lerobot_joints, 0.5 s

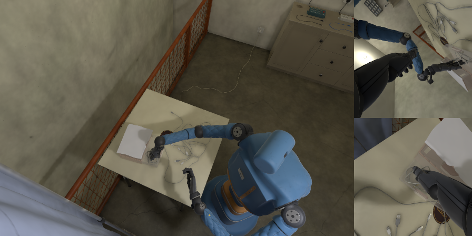R joints 41 36 -15 77 37 -103 40, 524 -409 836, -44 33 -84, 67 -51 -55, 28, tips 58 103 74, 33 140 100, 6 154 100, -22 144 97. L joints 63 15 -76 92 -46 18 16, 486 -184 1025, 62 -79 0, 79 62 0, 0, tips 67 -95 79, 27 -80 104, 6 -85 111, -16 -79 105. Torso joints 355. Camera 690 181 2377, -21 -48 -85, -93 37 3
{"right_j1.pos": 40.6, "right_j2.pos": 36.1, "right_j3.pos": -15.0, "right_j4.pos": 76.9, "right_j5.pos": 36.8, "right_j6.pos": -102.7, "right_j7.pos": 40.5, "right_grip.pos": 29, "right_thumb_x.pos": 57.7, "right_thumb_y.pos": 103.1, "right_thumb_z.pos": 74.0, "right_index_x.pos": 33.0, "right_index_y.pos": 140.4, "right_index_z.pos": 99.6, "right_middle_x.pos": 5.6, "right_middle_y.pos": 153.8, "right_middle_z.pos": 100.2, "right_ring_x.pos": -21.9, "right_ring_y.pos": 144.2, "right_ring_z.pos": 96.5, "left_j1.pos": 62.7, "left_j2.pos": 15.4, "left_j3.pos": -75.9, "left_j4.pos": 92.2, "left_j5.pos": -46.2, "left_j6.pos": 18.0, "left_j7.pos": 15.6, "left_grip.pos": 0, "left_thumb_x.pos": 66.7, "left_thumb_y.pos": -95.2, "left_thumb_z.pos": 79.2, "left_index_x.pos": 27.2, "left_index_y.pos": -80.5, "left_index_z.pos": 104.2, "left_middle_x.pos": 5.6, "left_middle_y.pos": -84.5, "left_middle_z.pos": 110.7, "left_ring_x.pos": -15.8, "left_ring_y.pos": -79.0, "left_ring_z.pos": 105.4, "t1.pos": 355.2}

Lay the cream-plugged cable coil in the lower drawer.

{"right_j1.pos": 59.5, "right_j2.pos": 31.3, "right_j3.pos": -18.5, "right_j4.pos": 46.1, "right_j5.pos": 40.3, "right_j6.pos": -110.3, "right_j7.pos": 29.1, "right_grip.pos": 29, "right_thumb_x.pos": 57.9, "right_thumb_y.pos": 102.6, "right_thumb_z.pos": 74.7, "right_index_x.pos": 33.3, "right_index_y.pos": 143.4, "right_index_z.pos": 95.3, "right_middle_x.pos": 5.6, "right_middle_y.pos": 152.4, "right_middle_z.pos": 101.0, "right_ring_x.pos": -21.7, "right_ring_y.pos": 145.6, "right_ring_z.pos": 95.5, "left_j1.pos": 62.8, "left_j2.pos": 15.4, "left_j3.pos": -76.0, "left_j4.pos": 92.3, "left_j5.pos": -46.2, "left_j6.pos": 18.0, "left_j7.pos": 15.6, "left_grip.pos": 0, "left_thumb_x.pos": 66.7, "left_thumb_y.pos": -95.2, "left_thumb_z.pos": 79.2, "left_index_x.pos": 27.3, "left_index_y.pos": -80.6, "left_index_z.pos": 104.2, "left_middle_x.pos": 5.6, "left_middle_y.pos": -84.3, "left_middle_z.pos": 111.2, "left_ring_x.pos": -15.8, "left_ring_y.pos": -79.2, "left_ring_z.pos": 105.5, "t1.pos": 355.3}
